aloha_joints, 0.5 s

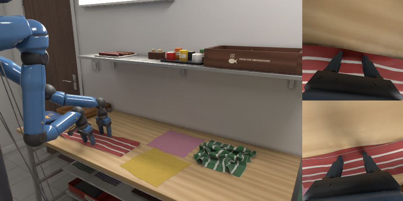R joints -12 -18 115 -3 -80 13, 387 -165 20, 30 1 -95, 3 100 1, 60. L joints -43 42 37 -5 -73 -138, 529 -172 19, 12 0 -99, -2 -100 0, 61. Torso joints 742. Base. Camera -571 -1250 724, 80 52 -30, 54 -84 -2
[-0.742, 0.731, 0.637, -0.082, -1.280, -2.404, 0.65, -0.205, -0.308, 2.007, -0.056, -1.401, 0.234, 0.63, 0.742, 0.000, 0.000, 0.000]

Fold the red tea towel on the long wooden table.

[-0.741, 0.754, 0.571, -0.082, -1.238, -2.401, 0.62, -0.206, -0.301, 1.987, -0.059, -1.393, 0.236, 0.63, 0.742, 0.000, 0.000, 0.000]
